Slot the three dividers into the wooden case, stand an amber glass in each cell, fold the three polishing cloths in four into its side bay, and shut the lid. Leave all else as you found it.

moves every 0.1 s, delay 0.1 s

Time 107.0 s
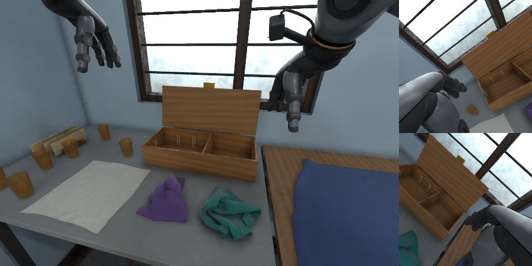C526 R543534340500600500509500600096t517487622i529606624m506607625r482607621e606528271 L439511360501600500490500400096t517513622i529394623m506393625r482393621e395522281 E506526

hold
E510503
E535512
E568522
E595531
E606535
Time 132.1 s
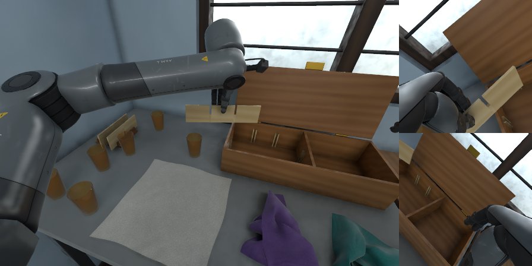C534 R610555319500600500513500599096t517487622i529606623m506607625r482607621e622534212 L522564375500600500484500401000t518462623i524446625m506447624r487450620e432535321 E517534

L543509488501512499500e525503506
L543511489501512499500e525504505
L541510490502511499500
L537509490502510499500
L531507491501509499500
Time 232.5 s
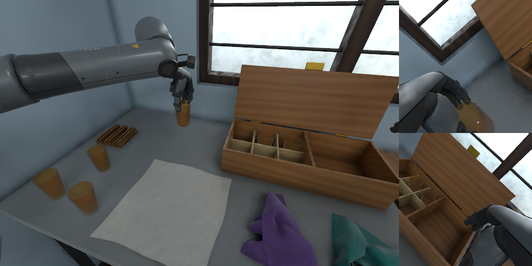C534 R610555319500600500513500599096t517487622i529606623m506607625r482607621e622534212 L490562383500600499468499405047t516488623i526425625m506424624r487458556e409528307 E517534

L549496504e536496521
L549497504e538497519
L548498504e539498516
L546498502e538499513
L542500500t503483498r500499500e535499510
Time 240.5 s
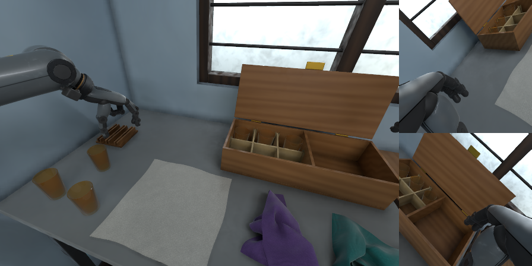C534 R610555319500600500513500599096t517487622i529606623m506607625r482607621e622534212 L435573361500600500432500427078t516500623i528406625m506406624r487460566e381533263 E517534

L462511495500506500500
L466513496500505500500
L473518496499503500500
L482521497499502500500
L489521498500501501500
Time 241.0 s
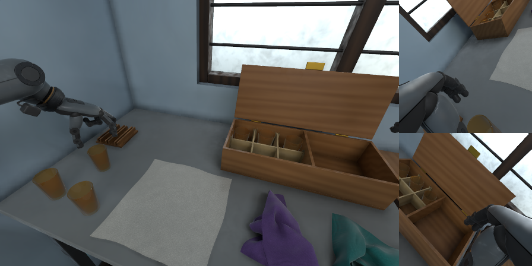C534 R610555319500600500513500599096t517487622i529606623m506607625r482607621e622534212 L418582358501600499426500432078t516501623i528406625m506406624r487460566e380535257 E517534

L495520499
L499517499
L500513500
L500510500
L500506500
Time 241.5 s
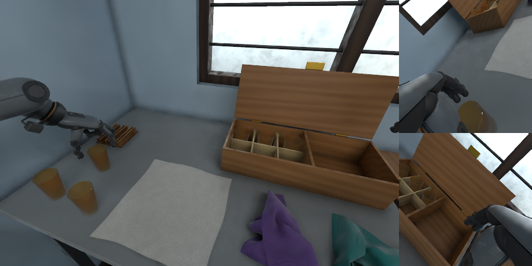C534 R610555319500600500513500599096t517487622i529606623m506607625r482607621e622534212 L417591358500600500426500433078t516501623i528406625m506406624r487460566e379535257 E517534

hold
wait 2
Lt500494500i500504500m500505500
L500500500
Lt500494500i500504500m500505500
Lt500495500i500504500m500505500
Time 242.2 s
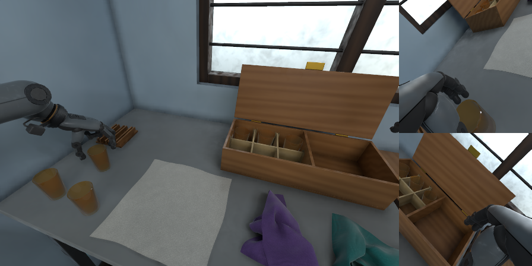C534 R610555319500600500513500599096t517487622i529606623m506607625r482607621e622534212 L417592358500600500426500433068t517495623i528410625m506411624r487460566e380535257 E517534

Lt500495500i500504500m500505500
Lt500495500i500504500m500505500
Lt500495500i500504500m500505500
Lt500496500i500505500m500505500
Lt500496500i500505500m500505500
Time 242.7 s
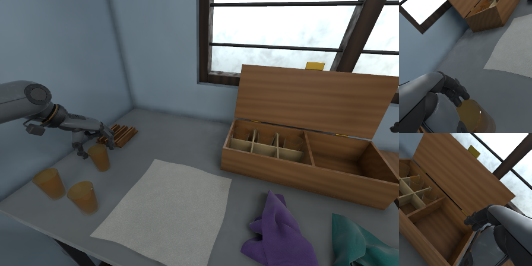C534 R610555319500600500513500599096t517487622i529606623m506607625r482607621e622534212 L417592358500600500426500433055t517489623i527416625m506419624r487460566e380535257 E517534

Lt500496500i500505500m500505500
Lt500496500i500505500m500505500
Lt500501500i500505500m500499500
Lt500498500i500501500m500501500
Lt501491499i500503499m500503499r500500499
Lt501484498i500505499m500507498r500500497
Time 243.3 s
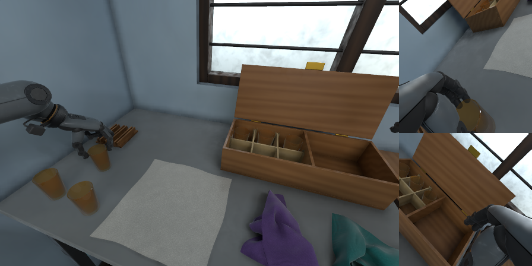C534 R610555319500600500513500599096t517487622i529606623m506607625r482607621e622534212 L417592358500600500426500433050t517487623i526421625m506422625r487460566e380535257 E517534

Lt501483498i499507499m500508498
Lt501483498i499509499m500509498r500500497
Lr500500497
hold
Lr500500497
hold
